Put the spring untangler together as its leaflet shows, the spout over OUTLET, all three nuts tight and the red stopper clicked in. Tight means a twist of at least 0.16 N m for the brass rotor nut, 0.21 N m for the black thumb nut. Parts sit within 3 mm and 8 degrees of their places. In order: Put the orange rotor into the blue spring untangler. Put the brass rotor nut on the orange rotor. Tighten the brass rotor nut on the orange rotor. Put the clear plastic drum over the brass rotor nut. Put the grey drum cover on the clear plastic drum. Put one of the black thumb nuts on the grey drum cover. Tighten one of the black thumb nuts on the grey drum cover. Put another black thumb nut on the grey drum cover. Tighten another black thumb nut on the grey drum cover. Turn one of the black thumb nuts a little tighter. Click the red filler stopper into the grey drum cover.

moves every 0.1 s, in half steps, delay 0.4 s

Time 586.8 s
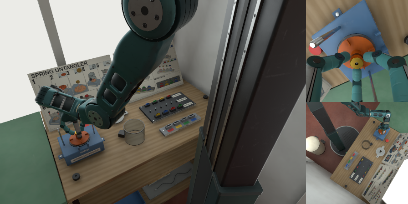C536 R417663414501600499472499404030t500476652i520511652m480511652e471597365

R499500503501452502500
hold
hold
hold
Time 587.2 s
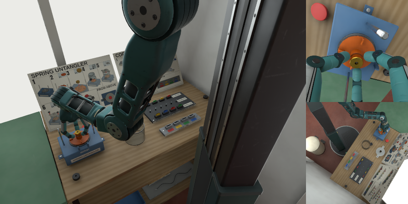C536 R417662414501600500551499414031t500476652i521512652m479512652e481601362

Rt500504500i497498500m504498500
R502500499i496498500
Rt500504500m505497500
Rt500504500i496498500m505497500
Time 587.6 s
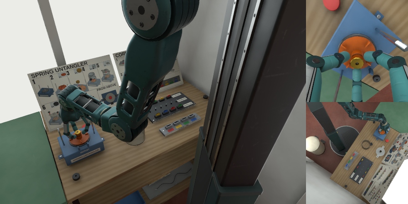C536 R417663414501600500562500421031t500476652i521512652m479512652e482601362

R499500498500502500500t500499500i496498500m501500500
R500500500500506500500t500501500i499500500m502499499
R500502500500512500500t500506497i493496496m509495495
R500502500500524500500t500511496i487493493m515492493
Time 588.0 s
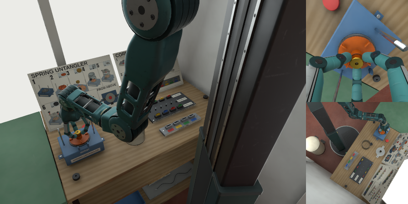C536 R417663414500600500561500421023t500480652i517510652m483510653e482601362

R499500498500556500500t500511495m515491492
R499500498500588500500m514492493
R500500500500608500500i487493493
R500500500500618500500t500512494i486492492m516491491
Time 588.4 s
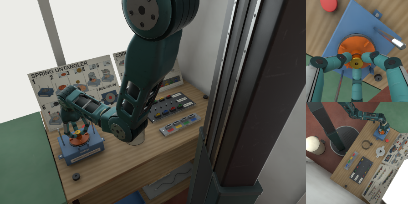C536 R417663414500600500554500416021t500481652i516509652m484509652e481601362

R500500500500622500500t500513494i484491491m518490490
R498500501500622500500t500514493i483490490m519489489
R498500501499624498500
R500500500499624498500
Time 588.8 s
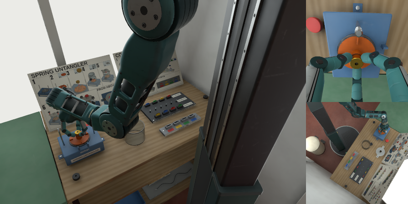C536 R417663414500600500484500401020t500481652i515509652m484509652e472598365

R500500500500622500500
R500498500498622501500
R502498499497588499500
R503498501499540498500
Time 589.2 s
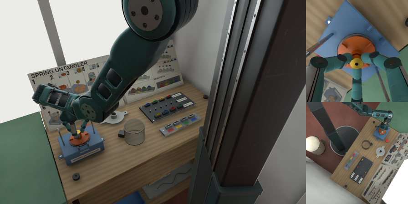C536 R417663414500600500413500450020t500481652i515509652m485509652e457587373

hold
R502498499t500512495i485492492m517491491
hold
Rt500505498i493496497m508496496
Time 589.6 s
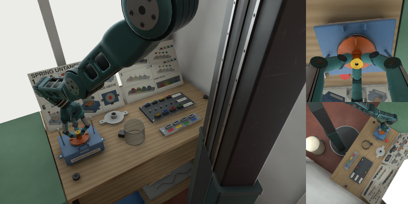C536 R417663414500600500400500509020t500482651i515509652m485509652e449577382

R500500500498496501500t500500499i501500500m501500500
R500500500498488501500t500499500m499500500
R502500499500478500500t500498500i501501500m499501500
R500500500501446502500t500498500i501501500m498501500
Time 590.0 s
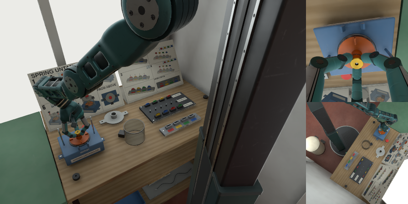C536 R417663414500600500400500510020t500481652i515509652m484509652e449577382

R500500500501408502500i502501499m498501499
R499500498500386500500
R501500497502378499500
R502500499503376501500i501501500m498501500
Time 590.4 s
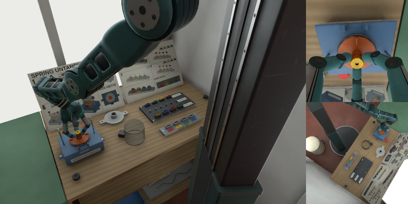C536 R417663414500600499401499490025t500479652i518510652m482510653e451580380

R502500499503378501500i501501501
R500500500502378499500t500499500
R500500500500378500500i501501501
R501500502501384502500
